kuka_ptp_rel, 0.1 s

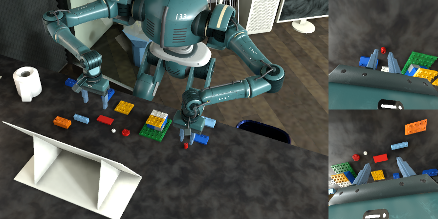R joints 88 39 -88 101 -91 91 62, 462 -154 122, 0 0 -100, 1 -100 0, 75. L joints 83 52 -94 108 82 -82 56, 436 226 51, 1 0 -100, 0 -100 0, 28. Torso joints 285. Base. Camera 1390 462 1169, -67 -24 -70, -37 93 4

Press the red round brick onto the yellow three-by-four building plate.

L: PTP_REL {A1 -0.45, A2 -0.09, A3 -0.15, A4 -0.17, A5 -0.42, A6 0.41, A7 0.00}
